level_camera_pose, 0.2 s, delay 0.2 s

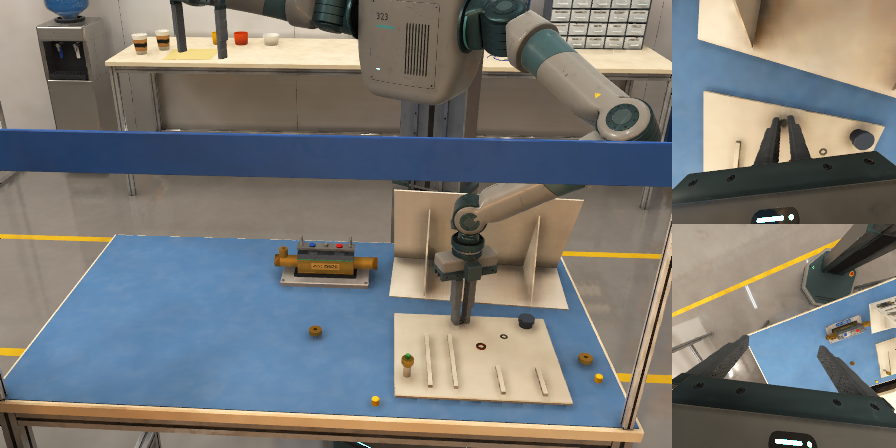R -340 370 1705, 0 100 0, 83 0 -55, 128. L 277 867 1246, 0 100 0, 96 0 27, 15. Base. Camera 889, 0 45 89, 100 0 0
R415593676500600500583500445128 L569717561500600500596500527015 B500500500

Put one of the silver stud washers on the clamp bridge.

L569714561500600500596500527013
